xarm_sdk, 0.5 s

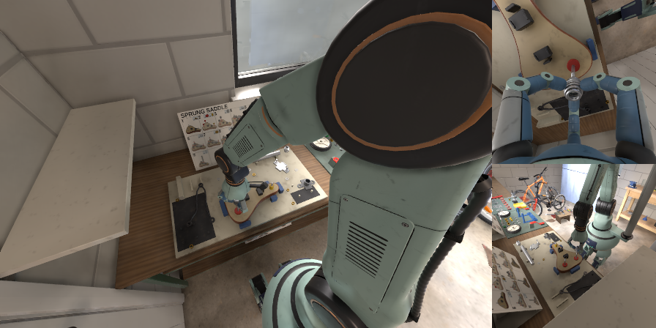R 316 108 142, -1 0 -100, -59 81 0, 25, tips 0 -21 132, 17 9 132, -18 10 132. Base. Head -22 51. Camera 43 182 709, 59 -23 -77, -37 -93 0
arm.set_servo_cartesian([315.8, 108.4, 142.2, 179.8, -0.3, -144.2])
arm.set_gripper_position(148)
arm.move_thumb(0.0, -21.0, 131.8)
arm.move_index(16.8, 9.4, 131.6)
arm.move_middle(-18.1, 10.4, 132.4)
base.move(0.0, 0.0, 0.0)
head.move(-21.5, 50.8)

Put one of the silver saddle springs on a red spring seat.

arm.set_servo_cartesian([316.5, 108.1, 133.4, 179.9, -0.3, -144.1])
arm.set_gripper_position(59)
arm.move_thumb(0.0, -17.6, 130.2)
arm.move_index(11.7, 8.1, 128.7)
arm.move_middle(-11.6, 6.3, 128.6)
